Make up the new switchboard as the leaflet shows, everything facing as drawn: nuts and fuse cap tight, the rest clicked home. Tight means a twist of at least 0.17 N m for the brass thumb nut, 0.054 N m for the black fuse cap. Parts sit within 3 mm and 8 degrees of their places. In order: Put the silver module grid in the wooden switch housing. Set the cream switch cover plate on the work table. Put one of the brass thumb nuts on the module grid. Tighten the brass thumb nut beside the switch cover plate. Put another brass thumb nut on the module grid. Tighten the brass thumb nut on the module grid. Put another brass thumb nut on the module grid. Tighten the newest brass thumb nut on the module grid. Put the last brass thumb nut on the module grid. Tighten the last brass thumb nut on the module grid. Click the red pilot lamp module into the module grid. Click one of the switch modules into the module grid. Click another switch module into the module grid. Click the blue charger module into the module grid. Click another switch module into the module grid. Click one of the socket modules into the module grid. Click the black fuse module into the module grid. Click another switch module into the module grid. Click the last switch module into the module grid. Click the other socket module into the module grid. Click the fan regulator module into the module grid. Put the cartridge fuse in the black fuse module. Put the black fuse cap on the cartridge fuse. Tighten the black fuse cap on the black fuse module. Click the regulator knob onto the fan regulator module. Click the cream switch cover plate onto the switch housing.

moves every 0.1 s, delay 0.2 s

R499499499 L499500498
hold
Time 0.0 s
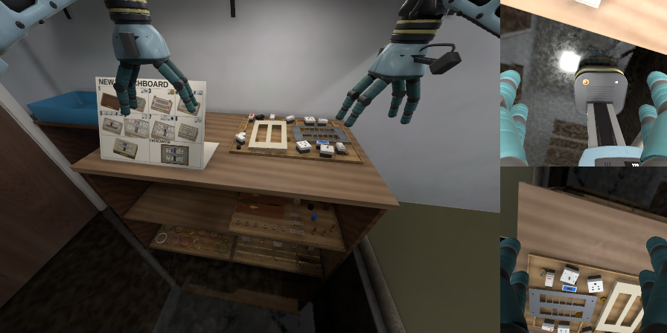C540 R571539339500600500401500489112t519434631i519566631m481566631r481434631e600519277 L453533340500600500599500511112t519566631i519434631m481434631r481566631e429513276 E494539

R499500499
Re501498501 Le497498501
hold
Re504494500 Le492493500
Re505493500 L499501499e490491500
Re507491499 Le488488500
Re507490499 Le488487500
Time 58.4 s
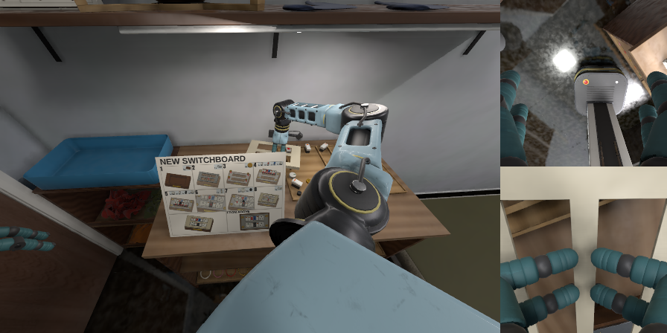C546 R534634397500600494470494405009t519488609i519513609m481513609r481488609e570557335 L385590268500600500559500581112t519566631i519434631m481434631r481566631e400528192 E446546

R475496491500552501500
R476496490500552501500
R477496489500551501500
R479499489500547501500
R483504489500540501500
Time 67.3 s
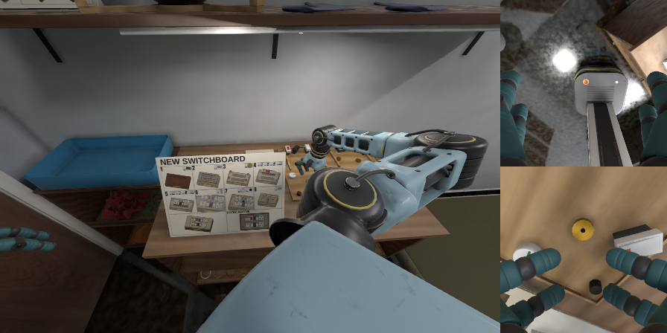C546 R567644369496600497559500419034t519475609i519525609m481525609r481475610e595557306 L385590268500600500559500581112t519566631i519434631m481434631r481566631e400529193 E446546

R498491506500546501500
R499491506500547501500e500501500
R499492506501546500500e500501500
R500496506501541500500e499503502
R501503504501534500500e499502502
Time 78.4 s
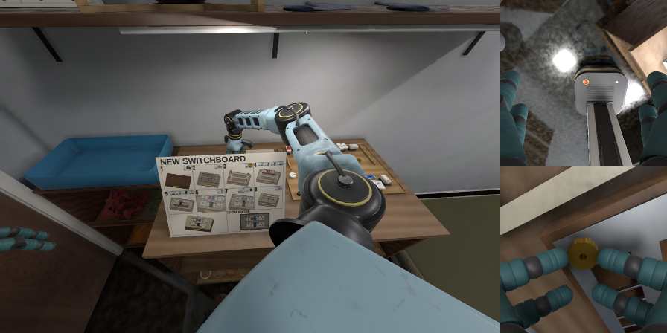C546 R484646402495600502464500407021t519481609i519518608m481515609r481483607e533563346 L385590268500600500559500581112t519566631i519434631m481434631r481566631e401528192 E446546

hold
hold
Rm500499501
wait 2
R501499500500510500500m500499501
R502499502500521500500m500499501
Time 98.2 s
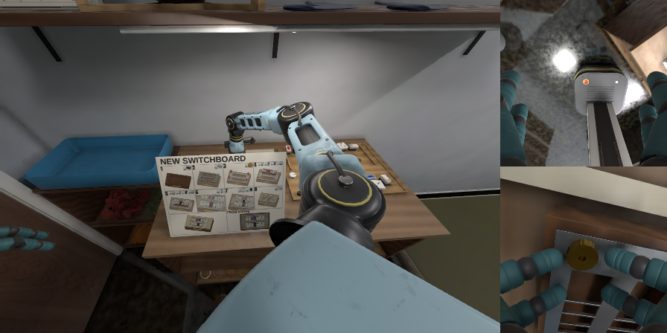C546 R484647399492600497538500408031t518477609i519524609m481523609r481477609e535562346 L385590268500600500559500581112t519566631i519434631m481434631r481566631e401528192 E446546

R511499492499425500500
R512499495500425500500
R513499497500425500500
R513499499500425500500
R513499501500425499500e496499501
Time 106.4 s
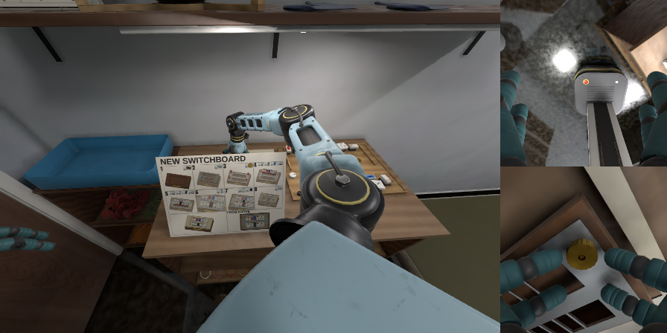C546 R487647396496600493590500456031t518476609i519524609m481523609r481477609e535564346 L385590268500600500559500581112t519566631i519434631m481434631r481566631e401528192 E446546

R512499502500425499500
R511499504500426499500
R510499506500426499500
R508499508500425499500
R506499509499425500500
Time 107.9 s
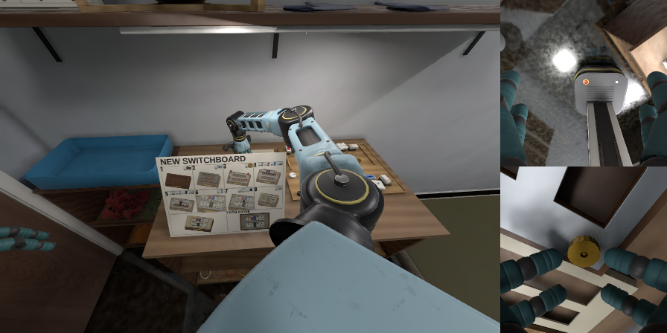C546 R493647404508600505445500583031t518476609i519524609m481523609r481477609e535564346 L385590268500600500559500581112t519566631i519434631m481434631r481566631e401528192 E446546

R500498498501502500500t500505500i500495499m500495500r500505500
R500498498501503500500i500495499
R501499498500504501500i500495500
R501499497500506501500t500504500i500495500m500496500r500504500
R502499496500515500500t500502499i500497499m500497499r500502499
R502499494500527500500t500504498i500494497m500494497r500506497
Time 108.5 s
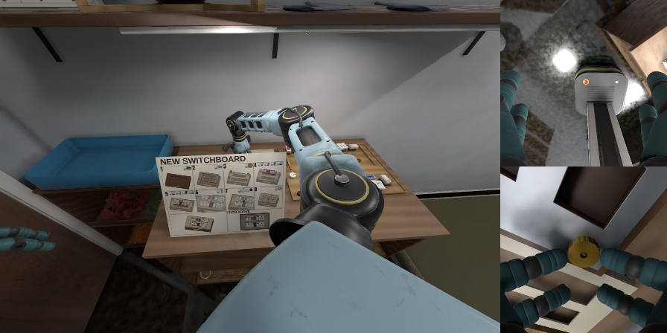C546 R493647403508600505446500584023t518481609i519520609m481519609r481481609e535564346 L385590268500600500559500581112t519566631i519434631m481434631r481566631e401528192 E446546

R502499492500544500500t500505497i500491494m500492495r500508495e495497500
R502499489500558500500
R501499487501568500500t500505498i500492496m500495498r500505498
R499499486501573500500t500502500i500497500m500501502r500499502
R496500487500575500500i500500502m500503503r500497503
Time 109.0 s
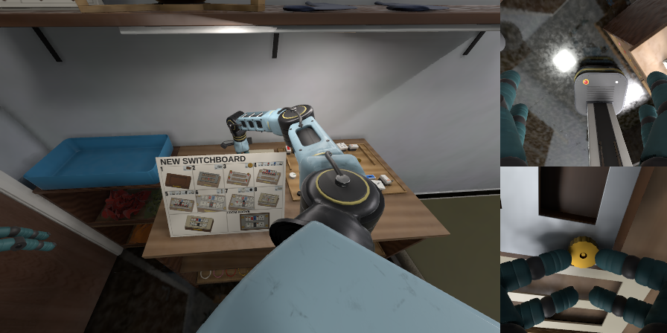C546 R493647401509600501493500600015t518484607i519515606m481510605r481490605e535563346 L385590268500600500559500581112t519566631i519434631m481434631r481566631e401528193 E446546

R494501488500575500500i500499501
R492501490500575500500i500500501
R491501492500575500500t500500501i500501501m500502501r500498501
R490501494500575500500t500499501m500502501r500498501
R489501497500575500500i500502502m500503501r500498501
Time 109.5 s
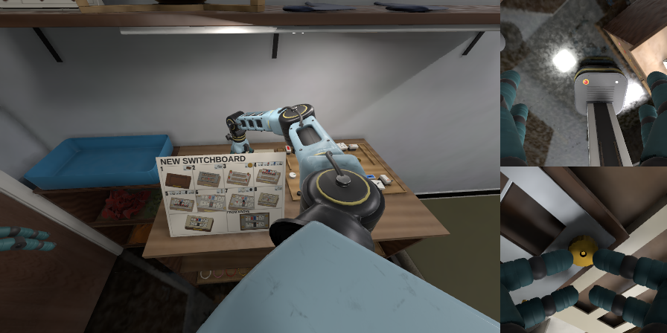C546 R492647397506600494575500566014t518485607i519515607m481512607r481488607e535564346 L385590268500600500559500581112t519566631i519434631m481434631r481566631e400528193 E446546

R489501499500575500500i500502501r500498501e496500500
R489501502500575501500r500498501e495499501
R490501504500576501500e495498501
R492501506500576501500i500500501m500499500r500500499
R494501508500575501500t500501500i500499500r500502499
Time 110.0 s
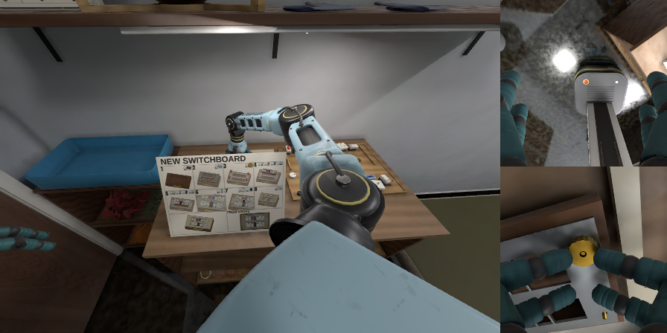C546 R487647396498600493595500470015t518484608i519515607m481515608r481485608e535563346 L385590268500600500559500581112t519566631i519434631m481434631r481566631e401528193 E446546

R495501510500575501500i500498500m500498499
R498501511500575501500
R500501511500575500500
R503501511500575500500i500499500
R505501511500575500500r500499500
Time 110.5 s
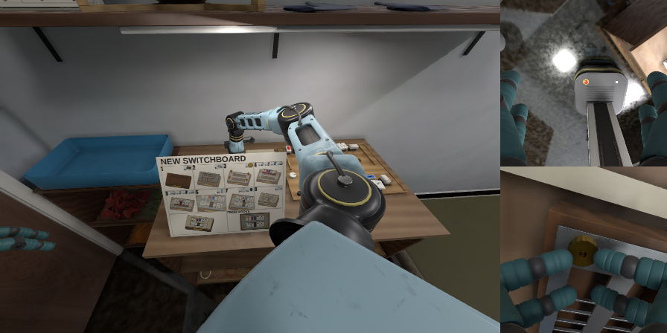C546 R484647400492600499523501403015t518484608i519515608m481514608r481486608e535563346 L385590268500600500559500581112t519566631i519434631m481434631r481566631e401528193 E446546

R508501510501576501500m500501500
R510501508501576501500t500500501i500500501m500501501e496496501
R512501506501576501500
R513501504501575500500
R513501502501575500500i500499500
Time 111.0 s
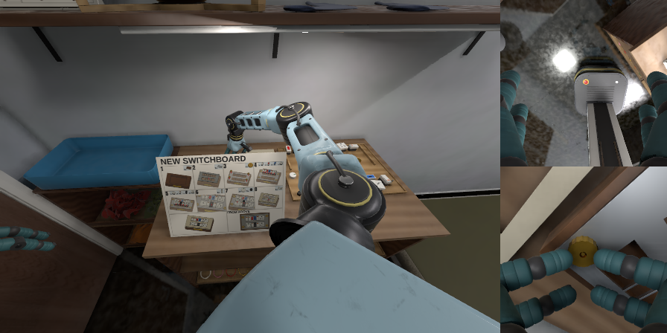C546 R485647405495600507421500438015t518484608i519516608m481514608r481486608e534561346 L385590268500600500559500581112t519566631i519434631m481434631r481566631e401528193 E446546

R513501500501573500500
R512501498501564500500
R510501497501551500500
R507501497501532500500r500499501
Rm500501500
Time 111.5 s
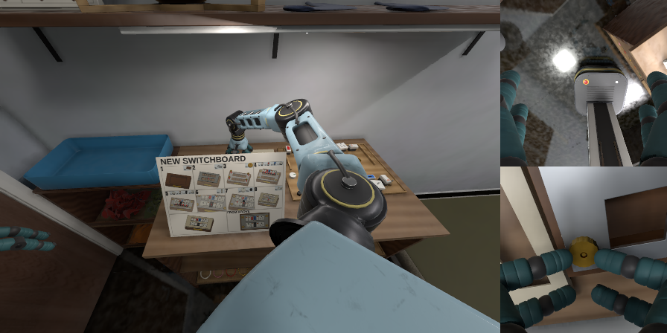C546 R490647406503600508405500530015t518484608i519516608m481514608r481485608e533561347 L385590268500600500559500581112t519566631i519434631m481434631r481566631e401528193 E446546

R503501499500506500500t500499501i500499500
hold
hold
hold
R501501499501496500500
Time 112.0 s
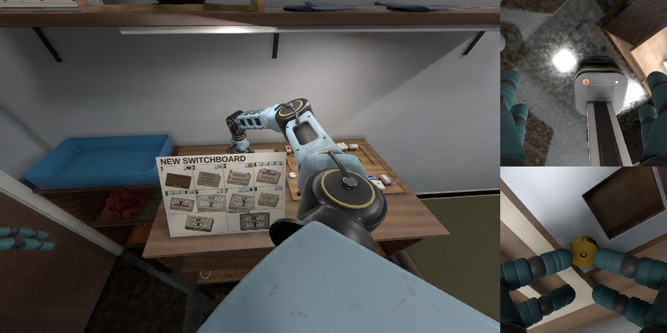C546 R491647405504600508413500550016t518484608i519516608m481515608r481485608e533561347 L385590268500600500559500581112t519566631i519434631m481434631r481566631e401528193 E446546

R500501500501492500500t500501500i500500501
R499501500500483500500t500498500i500502500m500502500r500498500
R497501501500472499500t500495500i500505500m500505500r500495500
R494500500500455499500t500492500i500508500m500507500r500493500
R491499500500440499500i500508501r500494500
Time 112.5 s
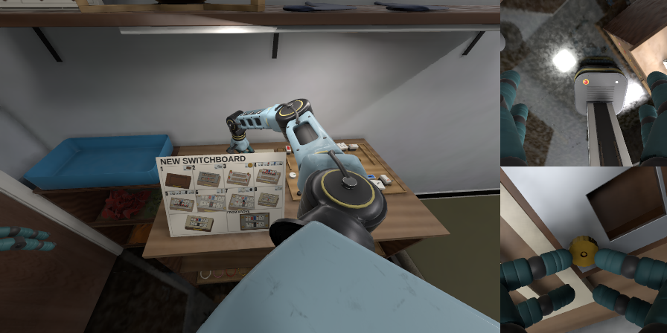C546 R490647405503600508409500541017t518484608i519516608m481516608r481484609e533561347 L385590268500600500559500581112t519566631i519434631m481434631r481566631e401528193 E446546

R489498498500430500500t500497500
R489498496500426500500t500499501i500502501m500502501
R490499493500425500500i500500501
R490499491500425500500m500501501
R492500489500425500500m500501500r500499500e498502500
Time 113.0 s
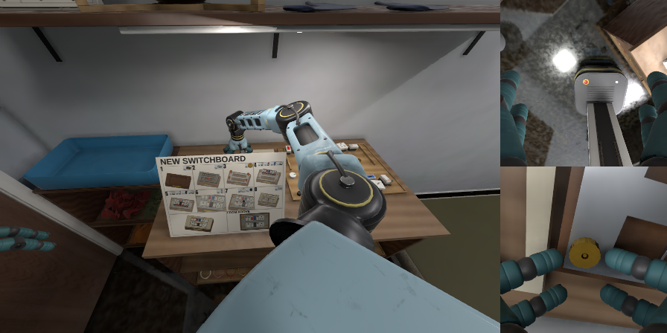C546 R486647405496600507413500450031t518477609i519524609m481523609r481477609e534562346 L385590268500600500559500581112t519566631i519434631m481434631r481566631e401528192 E446546

R494499488500425500500e498501500
R496499487500425501500e499501500
R499498487500425500500
R502499487500425500500
R504499487500425500500
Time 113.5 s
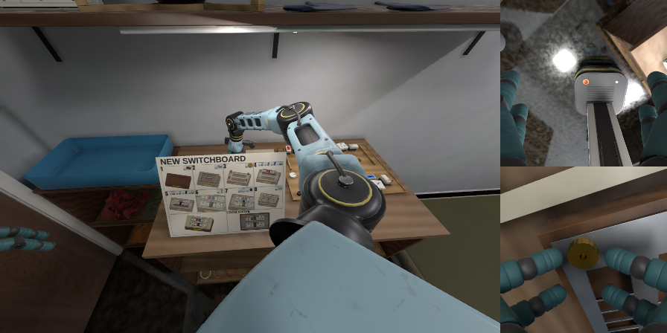C546 R484647401492600501488500401031t518476609i519524609m481523609r481477609e534562346 L385590268500600500559500581112t519566631i519434631m481434631r481566631e401528192 E446546

R506499488500425500500
R508499489499425500500
R510499491499425500500
R512499493500425500500
R513499496500424500500
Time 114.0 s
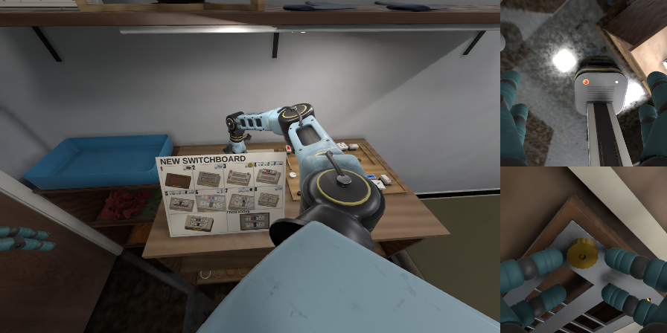C546 R486647397495600493579500438031t518476609i519524609m481524609r481476609e535563346 L385590268500600500559500581112t519566631i519434631m481434631r481566631e401528192 E446546

R513499498500424500500
R512499501500425499500e497499499
R511499503500425499500e497498499
R510499505500425499500e496499500
R509499507499425499500e496500499
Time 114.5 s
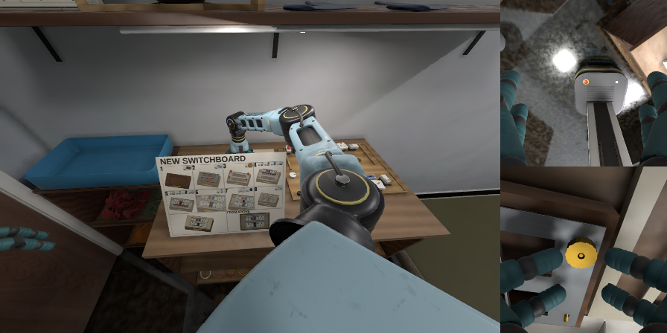C546 R490647396503600492593500536031t518476609i519524609m481524609r481476609e536564346 L385590268500600500559500581112t519566631i519434631m481434631r481566631e401528192 E446546

R507499509499425500500e495500500
R505499510500425500500
R502499510500425500500
R500499510500427500500
R499498509500436499500
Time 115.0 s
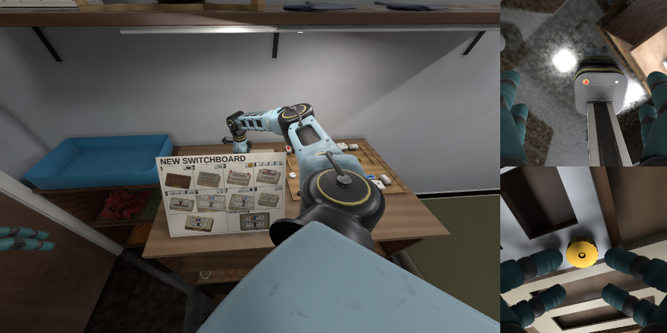C546 R493647400508600499517500599031t518476609i519524609m481524609r481476609e535563346 L385590268500600500559500581112t519566631i519434631m481434631r481566631e401528192 E446546

R498498507500449499500
R498499503500467500500
hold
hold
hold
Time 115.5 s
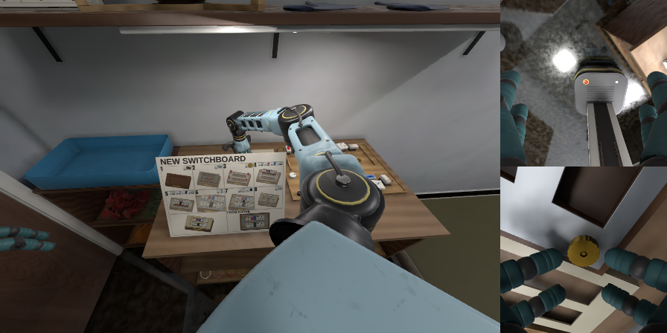C546 R493647403507600505444500583031t518476609i519524609m481524609r481476609e535564346 L385590268500600500559500581112t519566631i519434631m481434631r481566631e401528192 E446546

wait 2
R501498499500502500500t500505500i500495500m500495500r500505500
R501498498500503500500
R501499498501504500500t500505500i500495500m500495500
R501499497501506500500t500504500i500495500m500495500r500505500
R501499497501514500500t500502499i500497499m500497499r500503499
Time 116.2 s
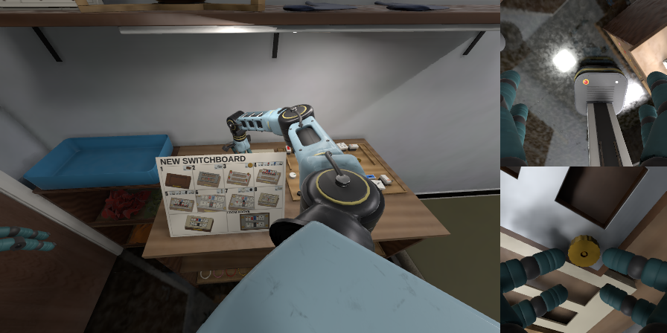C546 R493647404507600505444500583025t518480609i519521609m481521609r481479609e535564346 L385590268500600500559500581112t519566631i519434631m481434631r481566631e401528192 E446546

R502499495500525500500t500504498i500494497m500494497r500506497
R502499492500541500500t500505496i500491494m500492495r500508495
R502499490500554500500i500492495m500494496r500506496
R501499488500564500500t500504499i500495498m500498500r500502500
R500499487500568500500t500502501i500499501m500502502r500498502
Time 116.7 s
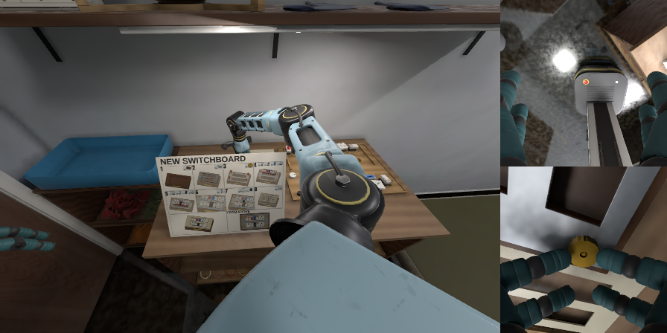C546 R493647402508600503466500594017t518484608i519517608m481514607r481486607e535564346 L385590268500600500559500581112t519566631i519434631m481434631r481566631e401528192 E446546

R497500487500570500500i500498501m500501502r500498502
R496501489500570500500t500502500r500499501e497499500
R494501490500570500500t500501500i500498500m500501501r500499501e497499500
R492501492500570500500i500499500e496499500
R491501494500570500500t500501501i500499501r500498502e496500500
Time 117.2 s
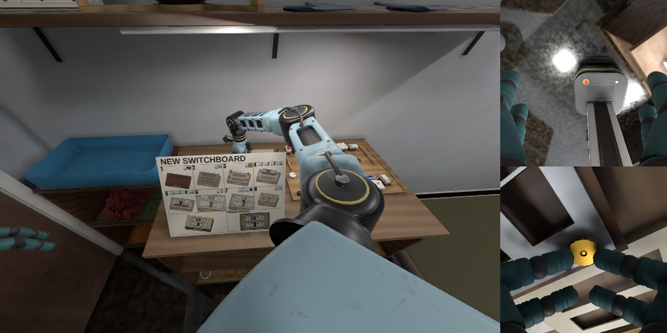C546 R493647398507600496553500585013t518485608i519515608m481512607r481487606e535564346 L385590268500600500559500581112t519566631i519434631m481434631r481566631e401528193 E446546

R490501495500570500500i500500501m500502501
R490501498500570500500
R490501500500570500500
R490502502500570500500m500501501
R491502504500570501500
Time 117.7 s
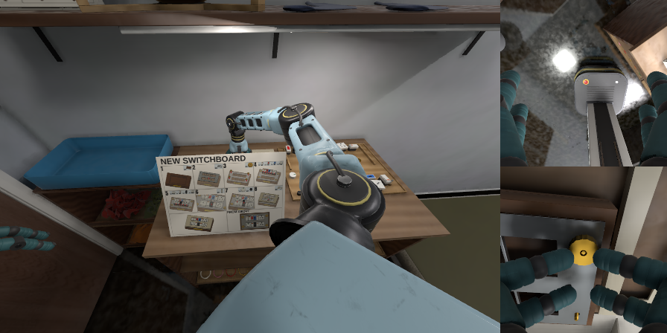C546 R489646396501600492600500506013t518485609i519515608m481514608r481486608e535563347 L385590268500600500559500581112t519566631i519434631m481434631r481566631e401528193 E446546

R492502506500570501500
R494502507500569501500
R496502507500560501500r500499500
R498501506500548501500
R500502504500530500500
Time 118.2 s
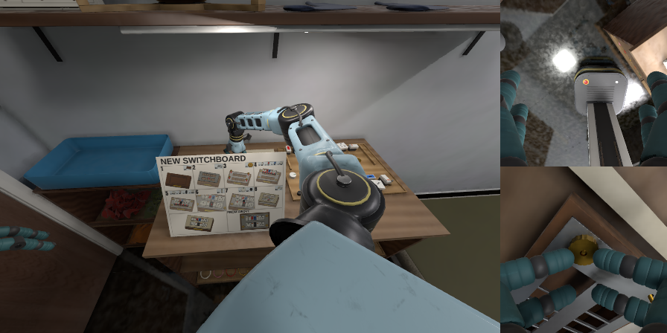C546 R484646398493600496555500417014t518485609i519515608m481515609r481485608e535563346 L385590268500600500559500581112t519566631i519434631m481434631r481566631e401528193 E446546

Rt500501500
R502502500499506500500
hold
hold
R502502498500500501500
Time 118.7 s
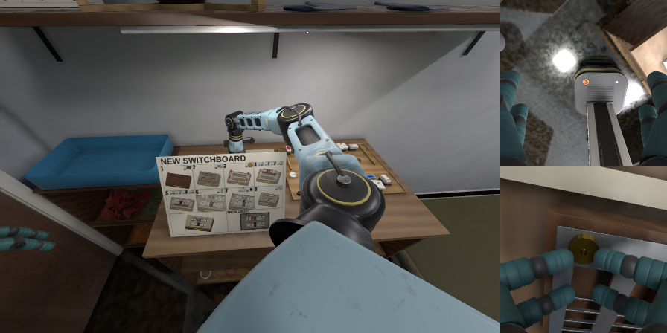C546 R483646400492600499524500403014t518485609i519515608m481515609r481485609e535563347 L385590268500600500559500581112t519566631i519434631m481434631r481566631e401528193 E446546

hold
hold
hold
R503502498500498500500t500501500
R503501498500495500500t500501500
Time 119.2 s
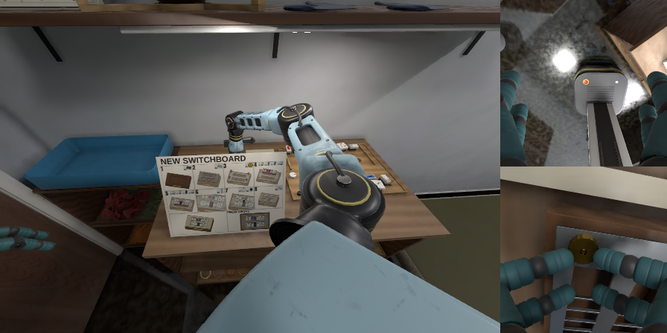C546 R483646400492600498523500403014t518485609i519515608m481515609r481485609e535563346 L385590268500600500559500581112t519566631i519434631m481434631r481566631e401528193 E446546

R503501497500490500500t500498500i500502500m500502500r500498500
R503501496500485500500t500495500i500505500m500505500r500495500
R503501496500480501500t500492500i500509500m500508500r500493500e498499500
R503500496500477501500t500491501m500507500r500494500
R502499496500476501500t500493501i500505501
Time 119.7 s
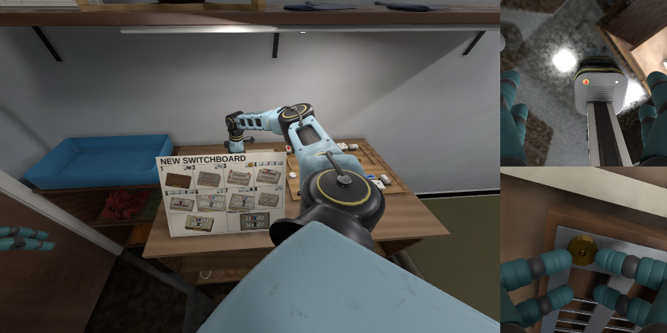C546 R484646399493600498534500406019t518482608i519517608m481517609r481482609e535563346 L385590268500600500559500581112t519566631i519434631m481434631r481566631e401528193 E446546

R502499495500477500500t500498500
R502500495500481500500t500501500
R502501496500487500500r500499500
R501502497
R501502498500497500500
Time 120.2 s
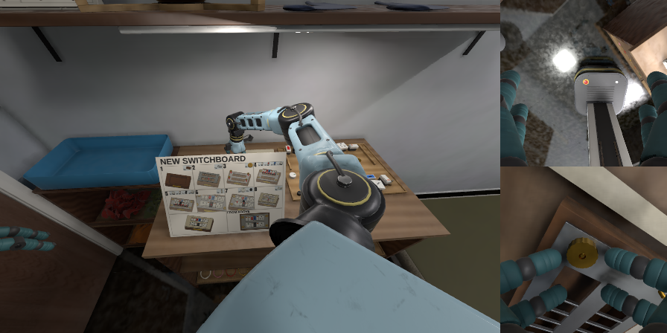C546 R485647398493600495561500421031t518476609i519524609m481523609r481477609e535563346 L385590268500600500559500581112t519566631i519434631m481434631r481566631e401528192 E446546

R500502499
hold
hold
hold
Rt500505500i500494500m500494500r500506500
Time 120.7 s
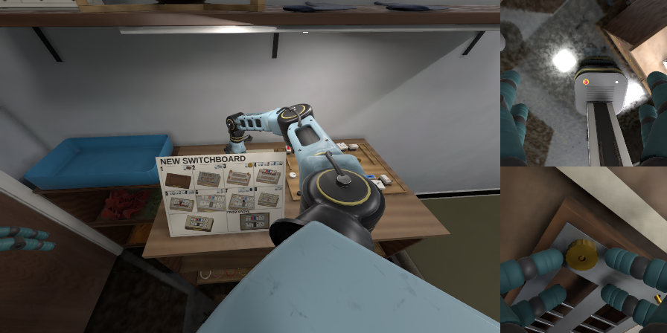C546 R485648398493600495563500423031t518477609i519524609m481523609r481477609e535564346 L385590268500600500559500581112t519566631i519434631m481434631r481566631e401528193 E446546

Rt500511500i500488500m500488500r500512500
Rt500511500
Rt500501499i500497499m500497498r500503498
Rt500504495i500492493m500494494r500506494
Rt500509491i500485487m500489489r500511489
Rt500511491i500484487m500487489r500513489
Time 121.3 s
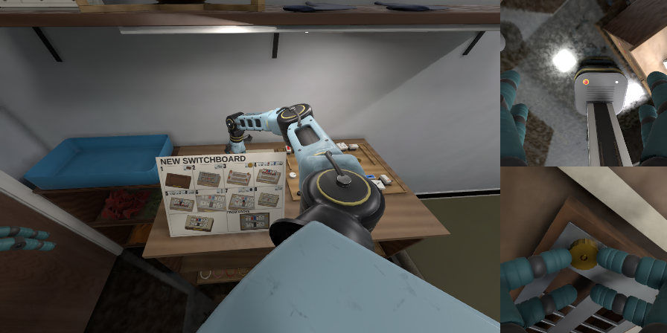C546 R485648398493600495563500423018t518483610i519518610m481513609r481487609e534563346 L385590268500600500559500581112t519566631i519434631m481434631r481566631e401528193 E446546

Rt500513492i500483487m500489492r500511492
Ri500483489m500494498r500506498
R500500498500503500500t500511494i500486492m500495499r500505499
R500502499499506500500t500508496i500488493m500497500r500502500
R499502500499512500500t500506498i500491496m500500501r500500501
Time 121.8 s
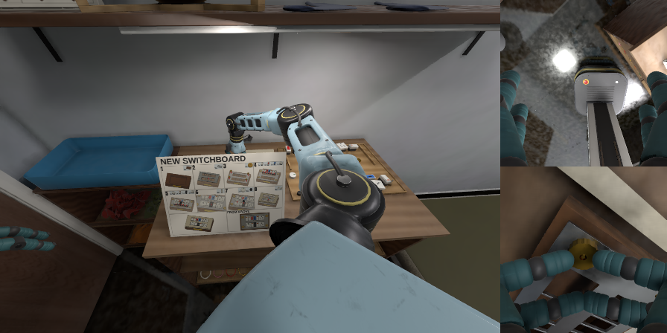C546 R485647398493600495563501423013t518485606i519514606m481505601r481494601e534563346 L385590268500600500559500581112t519566631i519434631m481434631r481566631e401528193 E446546

R499502500500517500500t500504499i500494498m500502502r500498502
R499502501500521500500
R499503502500524500500t500502500i500497500m500504502r500496502
R499503502500526501500t500501501i500499501m500505503r500495503
R499503502500526501500
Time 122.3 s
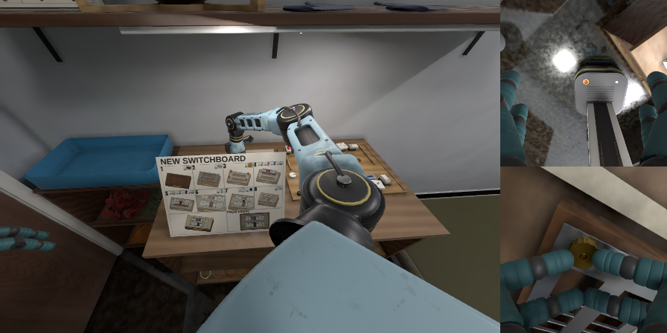C546 R484647399493600496551500414013t518485607i519514606m481507605r481492605e534563346 L385590268500600500559500581112t519566631i519434631m481434631r481566631e401528193 E446546

R500503502500524501500
R501503502499522500500m500501500r500499500
R501504502499519500500
R501504502500516500500
R501504501500511501500t500503499i500498501m500499500r500501500
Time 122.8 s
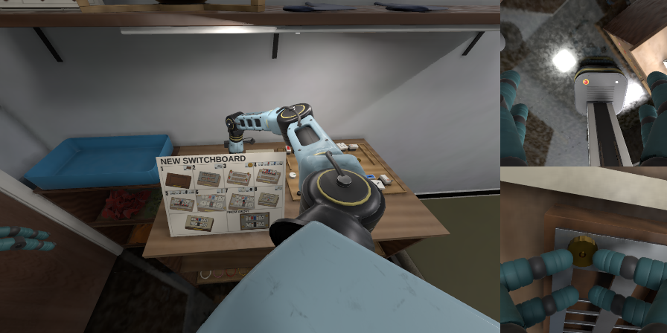C546 R483647400492600499520501402014t518484608i519515607m481512607r481488607e534563347 L385590268500600500559500581112t519566631i519434631m481434631r481566631e401528193 E446546

hold
Rt500504498i500496500m500498499r500502499
hold
Rt500505498i500495499m500497498r500503498
hold
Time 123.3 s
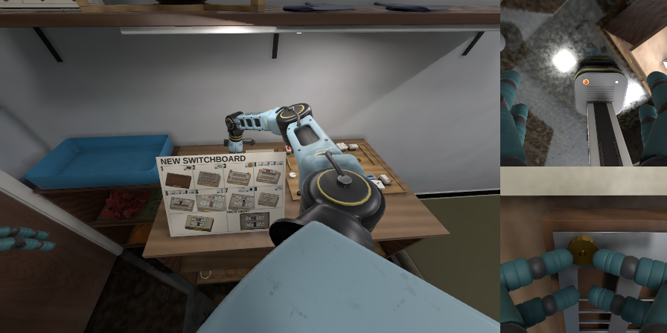C546 R483647401492600500507500400014t518484608i519515607m481511607r481489607e534563347 L385590268500600500559500581112t519566631i519434631m481434631r481566631e401529193 E446546

R502504499t500503499i500497500m500499500r500501500
R502502499t500499500i500499500m500501501r500499501
R502501499t500498500i500502500m500504501r500496501
Rt500495500i500505500m500506501r500494501
R502502499t500492501i500509501m500512501r500489501
R501503499t500491502i500510503m500511502r500490502
Ri500508503m500509502r500492502
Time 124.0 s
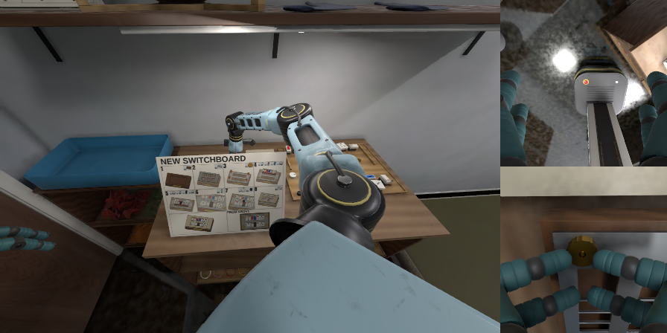C546 R483647400492600500506500400016t518483607i519516606m481511606r481488606e534563346 L385590268500600500559500581112t519566631i519434631m481434631r481566631e401528193 E446546

R500500498t500499501i500502502r500495502
hold
Rr500498501
hold
Ri500500501
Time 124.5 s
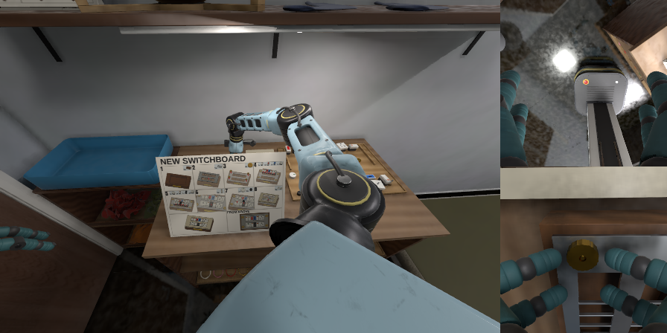C546 R483648400491600500506500400031t518476609i519523609m481523609r481477609e534563346 L385590268500600500559500581112t519566631i519434631m481434631r481566631e401528193 E446546

Rt500506501i500495501m500495501r500506500
Rt500512500i500489500m500489500r500512500
Rt500512500i500488500m500489500
Rt500501498i500497498m500497498r500503498
Rt500505494i500491492m500494493r500506493
R500502498t500510489i500484485m500489488r500511488
Ri500484487m500488489r500512489
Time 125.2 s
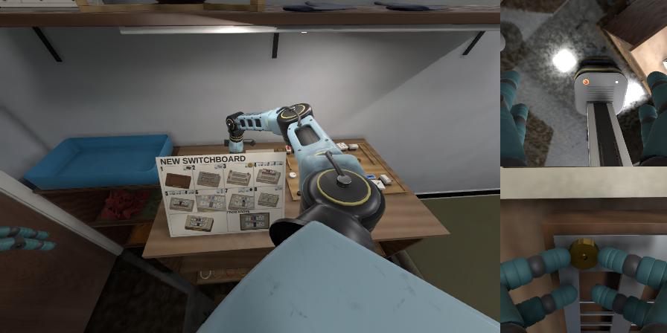C546 R483648401491600500506500400020t518482610i519518609m481514608r481487608e534563346 L385590268500600500559500581112t519566631i519434631m481434631r481566631e401528193 E446546

Rt500512493i500484489m500491494r500509494
Ri500484491m500495499r500505499
R499501499500503500500t500510495i500488494m500498501r500502501
R499502500500506500500t500506497i500490495m500500502r500500502
R499502501500512500500t500504498i500493497m500502502r500498502
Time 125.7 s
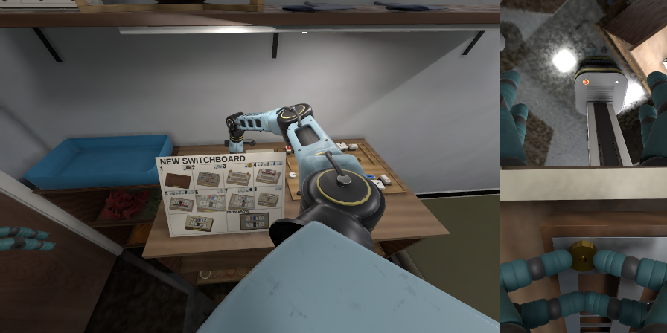C546 R483647401491600500506500400014t518484607i519515606m481506602r481494602e534563346 L385590268500600500559500581112t519566631i519434631m481434631r481566631e400528193 E446546

R499502502500517500500t500502500i500496499m500505503r500495503
R499502502500521500500t500500501i500499501m500507504r500493504
R499502503500524500500
R500502503500525500500m500503502
R501503504500526500500t500501500i500499501
